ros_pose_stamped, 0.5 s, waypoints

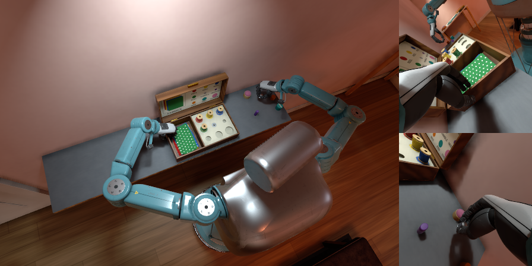R 510 -320 88, 0 0 -100, 90 43 0, 10, tips 16 33 124, 21 58 125, 4 58 125. L 477 234 66, 1 0 -100, -2 100 0, 23, tips 15 -28 124, 21 -66 126, 4 -66 126. Base. Camera 69 347 1136, 32 -23 -92, -40 -91 9
right_pose: {position: {x: 0.5099, y: -0.3201, z: 0.0879}, orientation: {x: 0.532, y: 0.846, z: 0.000, w: 0.003}}
right_gripper: {position: 0.0101}
right_thumb: {thumb_x: 0.0155, thumb_y: 0.0331, thumb_z: 0.1245}
right_index: {index_x: 0.0208, index_y: 0.0579, index_z: 0.1255}
right_middle: {middle_x: 0.0040, middle_y: 0.0583, middle_z: 0.1255}
left_pose: {position: {x: 0.4768, y: 0.2338, z: 0.0661}, orientation: {x: -0.010, y: 1.000, z: 0.000, w: 0.003}}
left_gripper: {position: 0.0228}
left_thumb: {thumb_x: 0.0153, thumb_y: -0.0279, thumb_z: 0.1244}
left_index: {index_x: 0.0210, index_y: -0.0656, index_z: 0.1259}
left_middle: {middle_x: 0.0036, middle_y: -0.0659, middle_z: 0.1256}
base: {forward: 0.0000, left: 0.0000, turn_left: 0.000}

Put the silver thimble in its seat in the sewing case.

right_pose: {position: {x: 0.4762, y: -0.2139, z: 0.1193}, orientation: {x: 0.448, y: 0.894, z: 0.001, w: 0.001}}
right_gripper: {position: 0.0000}
right_thumb: {thumb_x: 0.0160, thumb_y: 0.0424, thumb_z: 0.1216}
right_index: {index_x: 0.0206, index_y: 0.0514, index_z: 0.1235}
right_middle: {middle_x: 0.0044, middle_y: 0.0550, middle_z: 0.1239}
left_gripper: {position: 0.0227}
left_thumb: {thumb_x: 0.0153, thumb_y: -0.0272, thumb_z: 0.1244}
left_index: {index_x: 0.0210, index_y: -0.0656, index_z: 0.1260}
left_middle: {middle_x: 0.0036, middle_y: -0.0660, middle_z: 0.1256}
